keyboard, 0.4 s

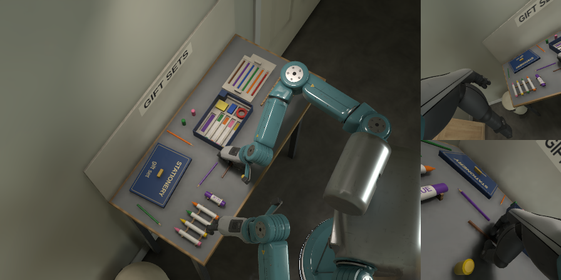R -44 1801 706, 0 100 0, -83 0 55, 7, tips 17 31 106, 18 63 108, 6 43 74. L -35 1474 371, 0 100 0, 97 0 -23, 96, tips 15 12 123, 21 -106 124, 4 -106 125. Base. Camera 1799, -6 91 41, 100 7 0

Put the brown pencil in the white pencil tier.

R> f2 x4 thumb 0 5 0 index 0 -6 1
